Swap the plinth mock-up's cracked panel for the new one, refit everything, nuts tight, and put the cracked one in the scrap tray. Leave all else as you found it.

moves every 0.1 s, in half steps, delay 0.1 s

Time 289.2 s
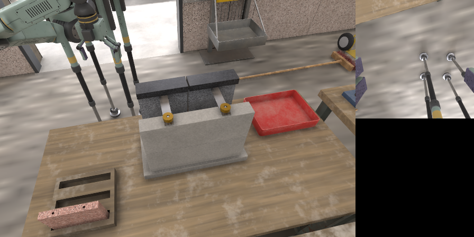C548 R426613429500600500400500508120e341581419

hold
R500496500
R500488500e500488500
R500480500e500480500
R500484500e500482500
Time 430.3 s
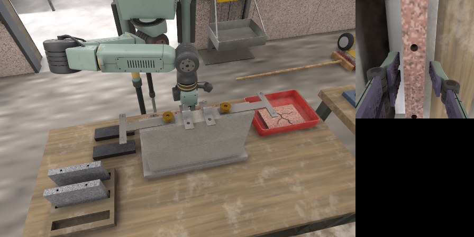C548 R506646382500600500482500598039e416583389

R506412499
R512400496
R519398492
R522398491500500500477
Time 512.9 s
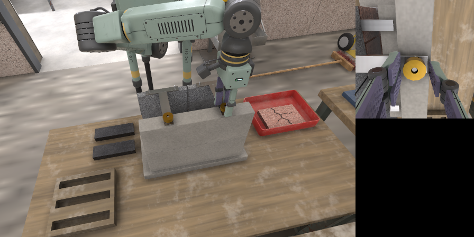C548 R532605355500600500520500402037e448564382

R500500500500394500500
R499500498501390502500
R500500500501392502500
R500502500500390500500
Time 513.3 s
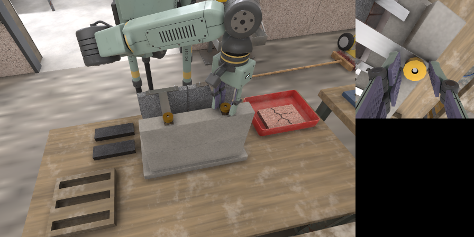C548 R532605355500600500576500435037e449571377

R500502500500392500500
R500500500500392500500e502514492
R500500500500392500500e501504497
R500500500500390500500e497494504
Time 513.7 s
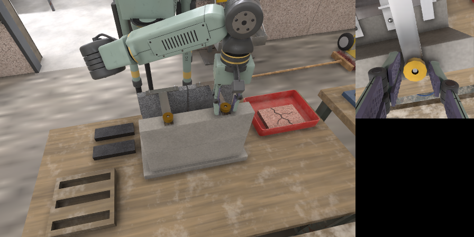C548 R532605355500600500600500507037e451577374

R500500500500390500500
R500498500500390500500e500500500
R500500500500392500500e497504499
R500500500500390500500e497492504
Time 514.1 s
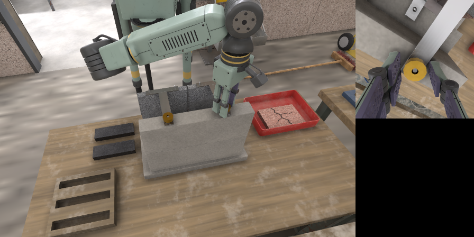C548 R532605355500600500566500575037e451578374

R500500500500390500500
R500500500500390500500e498498501
R500502500500392500500e498500501
R500500500500390500500e497494504
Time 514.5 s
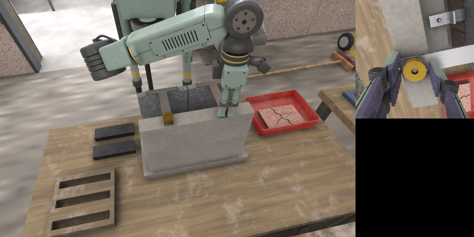C548 R532605355500600500494500600037e451578374

R500500500500390500500e500500500
R500500500500390500500e499496503
R500500500500390500500e500500500
R500500500500390500500e501506497
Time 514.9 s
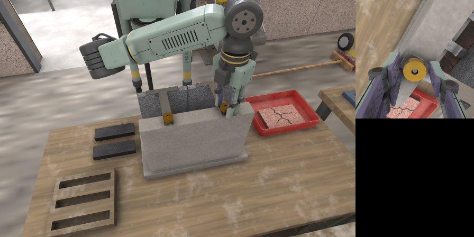C548 R532605355500600500426500568037e451577374

R500500500500390500500e500500500
R500500500500388500500e500500500
R500498500500392500500e499494503
R500500500500396500500
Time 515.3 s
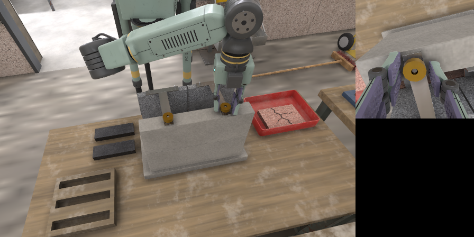C548 R532605355500600500400500495037e451577374

R500500500500416500500e503506496
R500500500500440500500e498488505
R500500500500468500500
hold
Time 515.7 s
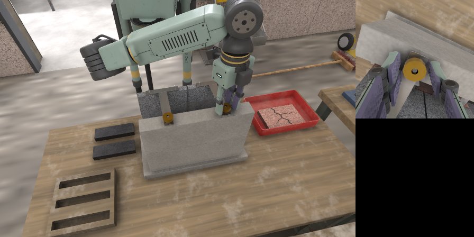C548 R533605355500600500421500439037e451577374

hold
R500500500500500500463
hold
hold
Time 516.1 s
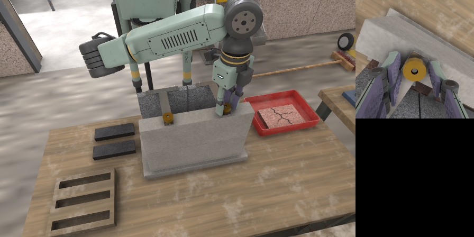C548 R532605355500600500424500435037e450577374

hold
hold
hold
hold
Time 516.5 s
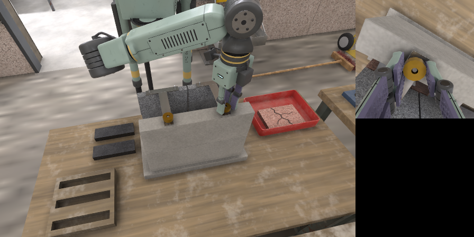C548 R532605355500600500424500435027e450577374

hold
hold
hold
R500500500500544500500
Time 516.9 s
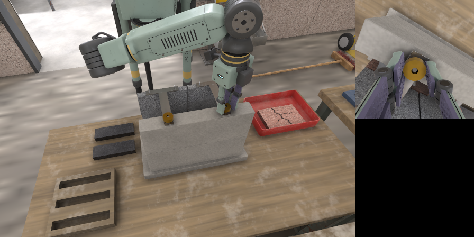C548 R532605355500600500424500435027e450577374

R500500500500586500500e492464520
R500500500500606500500
R499500498500610500500
R499500498500608500500e498484510
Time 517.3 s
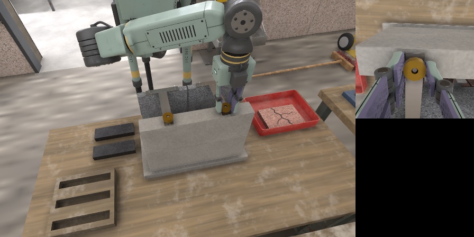C548 R532605355500600500401500487027e449571377

R499500498500610500500e501496502
R499500498500610500500e503504496
R499500498500610500500e501496502
R499500498500610500500e502500499
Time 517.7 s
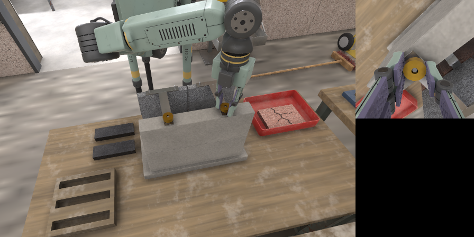C548 R533605355500600500421500561027e449569379

R499500498500610500500e501496502
R499500498500610500500e502500499
R497500499500608500500e501504497
R498500501500610500500e501502497
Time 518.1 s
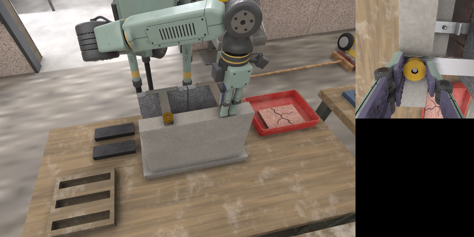C548 R533605355500600500486500599027e449568379

R498500501500610500500e502500499
R498500501500608500500e501496502
R498500501500608500500e500500500
R498500501500608500500e499496503
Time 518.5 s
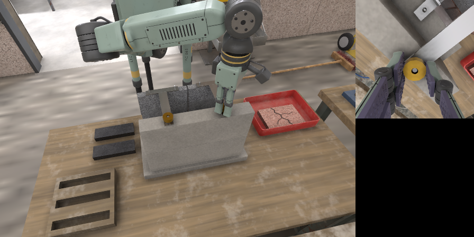C548 R533605355500600500560500580027e449569379

R498500501500608500500e501506497
R498500501500610500500e498498501
R498500501500610500500e499504498
R498500501500608500500e500500500
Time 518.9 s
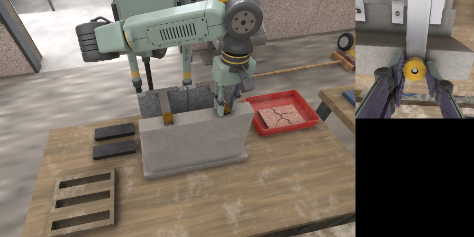C548 R533605355500600500599500514027e449569379

R500500500500608500500e499506498
R500500500500610500500e498498501
R500500500500608500500e497502499
R500500500500610500500
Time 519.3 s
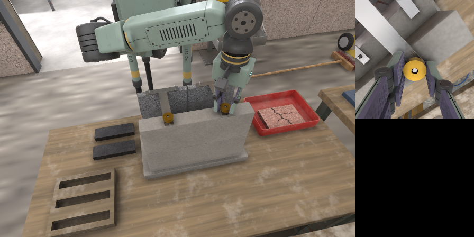C548 R532605355500600500581500442027e449569379

R500500500500606500500e499498503
R500500500500584500500e499504498
R500500500500562500510
R500500500500532500500
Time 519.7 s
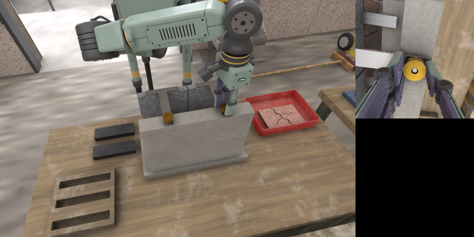C548 R532605355500600500527500404027e449568379

hold
hold
R500500500500492500500
R500500500500456500500
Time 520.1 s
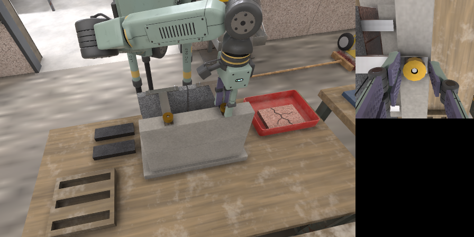C548 R532605355500600500518500402037e449567380

R500500500500416500500
R500500500500396500500e506542477
R501500502500390500500
R500500500500392500500
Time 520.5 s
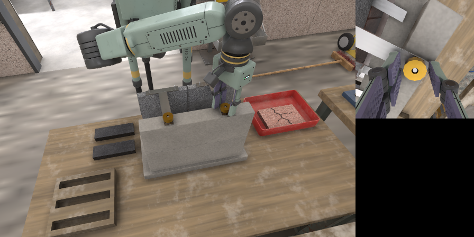C548 R532605355500600500569500428037e449572377

R500500500500392500500e503520489
R500502500500392500500e502508495
R500500500500390500500e503506496
R500500500500390500500e500500500
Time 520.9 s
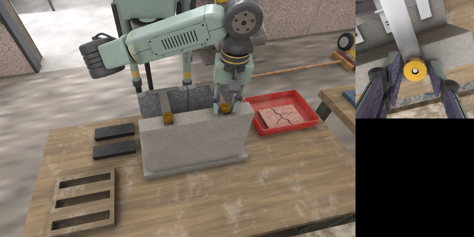C548 R532605355500600500600500497037e450577374

R500500500500390500500e500500500
R500500500500392500500e499494503
R500500500500390500500
R500500500500392500500e498500501
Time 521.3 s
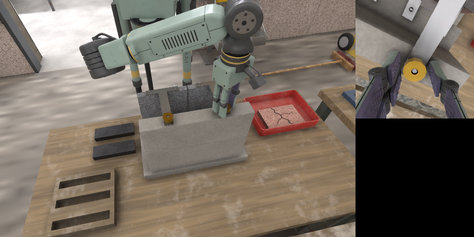C548 R532605355500600500573500568037e451577374

R500500500500392500500e500502500
R500500500500390500500e498490505
R500500500500390500500
R500500500500390500500e500500500
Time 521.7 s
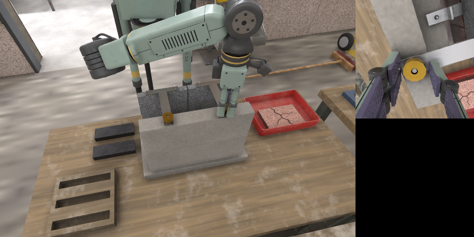C548 R532605355500600500504500600037e451577374

R500500500500392500500e500500500
R500500500500392500500e499494503
R500500500500390500500e500498500
R500500500500390500500e498498501
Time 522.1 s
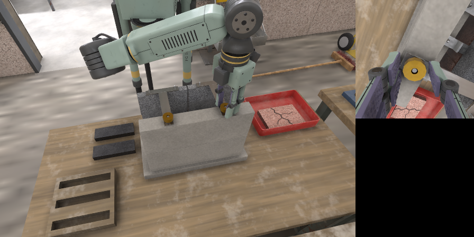C548 R533605355500600500432500574037e451577374

R500500500500392500500e500498500
R500500500500392500500e501506497
R500500500500392500500e500500500
R500500500500392500500e500500500
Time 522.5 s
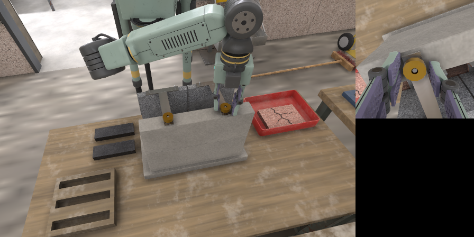C548 R533605355500600500400500505037e451577374

R500500500500396500500e499494503
R500500500500412500500
R499500498500440500500
R500500500500468500500
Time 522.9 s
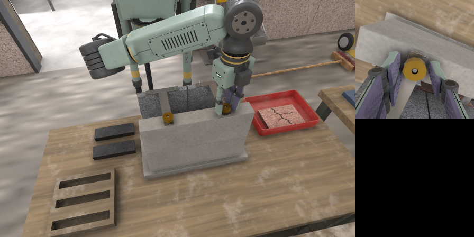C548 R532605355500600500419500442037e450577374

hold
hold
R500500500500500500463
hold
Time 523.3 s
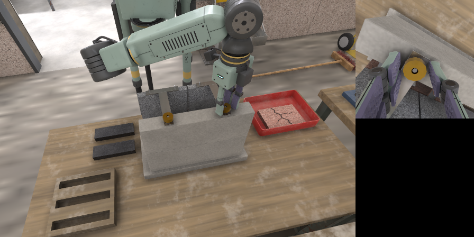C548 R532605355500600500424500435037e451579373

hold
hold
hold
hold
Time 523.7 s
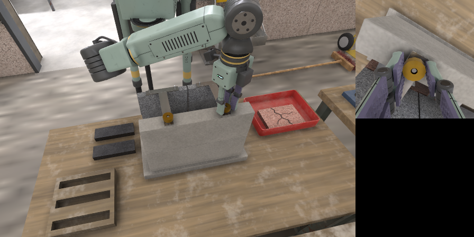C548 R532605355500600500424500435028e451579373

hold
hold
hold
hold
R500500500500544500500
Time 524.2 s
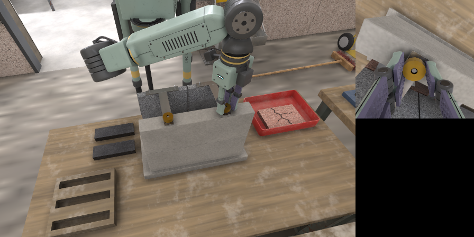C548 R532605355500600500424500435027e451579373

R500500500500588500500
R500500500500608500500e490458524
R500500500500608500500
R500500500500608500500
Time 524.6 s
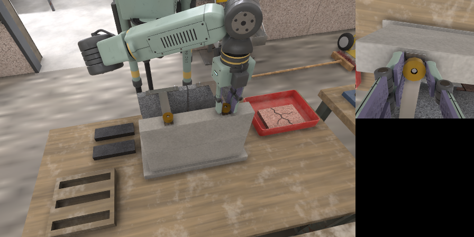C548 R532605355500600500402500478027e450574376

R502500499500608500500e498484508
R502500499498610501500e501488506
R502500499498610501500e502500499
R500500500500610500500e500500500
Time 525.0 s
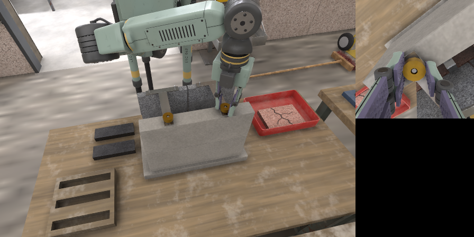C548 R532605355500600500415500552027e449569379

R499500498500608500500e501504497
R499500498500610500500e501498502
R499500498500610500500e500500500
R499500498500610500500e499494503
